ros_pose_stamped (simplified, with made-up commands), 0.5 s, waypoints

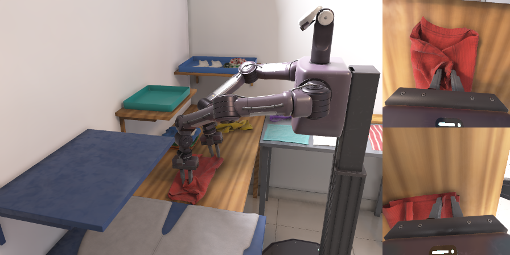R 510 -144 810, -22 0 -97, -97 0 22, 22. L 576 153 820, -5 1 -100, 100 0 -5, 22. Base. Camera 161 1365 1624, 28 -88 -39, -96 -29 -3
right_pose: {position: {x: 0.5102, y: -0.1443, z: 0.8105}, orientation: {x: 0.701, y: -0.704, z: -0.080, w: 0.079}}
right_gripper: {position: 0.0221}
left_pose: {position: {x: 0.5755, y: 0.1532, z: 0.8198}, orientation: {x: -0.707, y: -0.707, z: 0.015, w: 0.019}}
left_gripper: {position: 0.0224}
base: {forward: 0.0000, left: 0.0000, turn_left: 0.000}

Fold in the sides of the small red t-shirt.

right_pose: {position: {x: 0.5432, y: -0.1446, z: 0.8170}, orientation: {x: 0.706, y: -0.708, z: -0.003, w: 0.002}}
right_gripper: {position: 0.0301}
left_pose: {position: {x: 0.6121, y: 0.1444, z: 0.8261}, orientation: {x: -0.702, y: -0.701, z: -0.088, w: -0.087}}
left_gripper: {position: 0.0304}
base: {forward: -0.0002, left: 0.0002, turn_left: 0.000}
